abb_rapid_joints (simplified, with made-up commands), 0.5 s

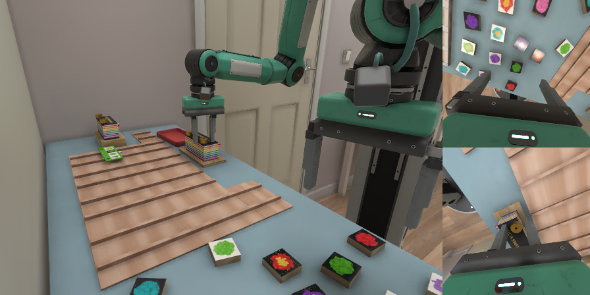R joints -17 15 11 113 17 -98 113, 343 -391 71, 0 0 -100, 89 -46 0, 38. L joints 38 23 -66 97 44 -94 62, 496 67 138, 0 0 -100, 0 -100 0, 110. Torso joints 870. Base. Camera 816 143 304, -67 -66 -34, -70 71 0
T_ROB_R: MoveAbsJ [-17.3,14.7,11.3,112.6,17.1,-97.5,112.6], v10, fine, tool0;
T_ROB_R: g_MoveTo 38.4;
T_ROB_L: MoveAbsJ [38.2,22.8,-65.6,97.3,43.7,-94.1,62.2], v10, fine, tool0;
T_ROB_L: g_MoveTo 110.0;
Set_torso [869.7];
Set_base [0.0,0.0,0.0];

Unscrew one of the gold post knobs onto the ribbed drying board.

T_ROB_R: MoveAbsJ [-17.7,15.8,10.7,112.6,18.0,-97.1,110.1], v10, fine, tool0;
T_ROB_R: g_MoveTo 0.4;
Set_base [0.1,0.1,0.0];
